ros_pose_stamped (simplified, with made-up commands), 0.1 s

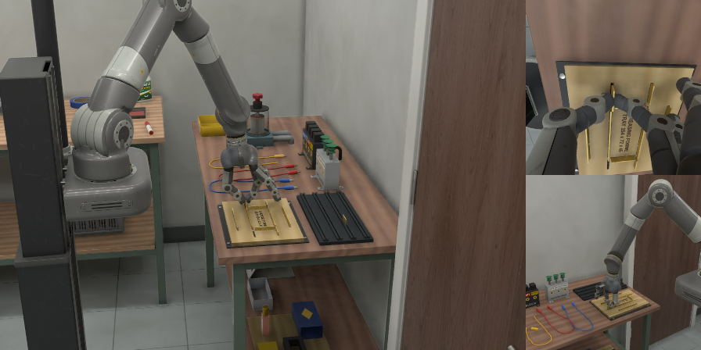R 459 313 33, 13 -1 -99, 99 -5 13, 0, tips 0 -11 175, 30 95 176, 0 8 177, -30 95 176. Base. Camera 113 -1625 911, 19 91 -38, 98 -20 1
pose: {position: {x: 0.4592, y: 0.3134, z: 0.0331}, orientation: {x: 0.723, y: 0.688, z: 0.044, w: 0.046}}
gripper: {position: 0.0000}
thumb: {thumb_x: 0.0000, thumb_y: -0.0105, thumb_z: 0.1747}
index: {index_x: 0.0303, index_y: 0.0951, index_z: 0.1759}
middle: {middle_x: 0.0000, middle_y: 0.0085, middle_z: 0.1773}
ring: {ring_x: -0.0303, ring_y: 0.0950, ring_z: 0.1764}
base: {forward: 0.0000, left: 0.0000, turn_left: 0.000}

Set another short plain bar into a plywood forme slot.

pose: {position: {x: 0.4594, y: 0.3141, z: 0.0301}, orientation: {x: 0.723, y: 0.688, z: 0.043, w: 0.045}}
thumb: {thumb_x: 0.0000, thumb_y: 0.0102, thumb_z: 0.1636}
index: {index_x: 0.0303, index_y: 0.0948, index_z: 0.1761}
middle: {middle_x: 0.0000, middle_y: -0.0251, middle_z: 0.1567}
ring: {ring_x: -0.0303, ring_y: 0.0954, ring_z: 0.1763}
base: {forward: -0.0001, left: 0.0000, turn_left: 0.000}
